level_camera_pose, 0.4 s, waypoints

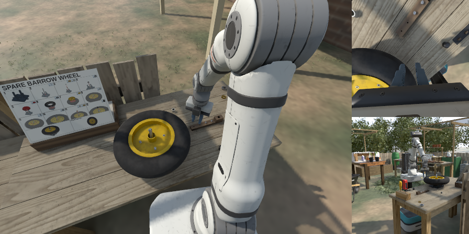R 102 572 479, -1 100 0, 91 1 -42, 23. Base. Head -7 49. Camera 757, 0 75 66, 100 0 0
R526643370499600500591501458023 B500500500 E500500

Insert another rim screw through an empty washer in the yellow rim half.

R545666396500600501591500458023
